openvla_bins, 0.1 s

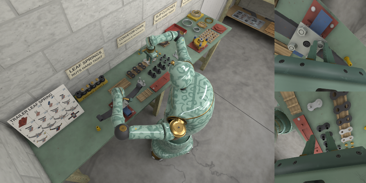R 102 -258 1366, -1 53 85, -59 -69 43, 31. L -130 120 1271, 0 52 85, -35 80 -49, 18. Base. Camera 1268, 0 -53 -85

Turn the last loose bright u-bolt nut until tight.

128 128 128 128 128 128 71 128 128 128 128 152 166 0 128 128 128
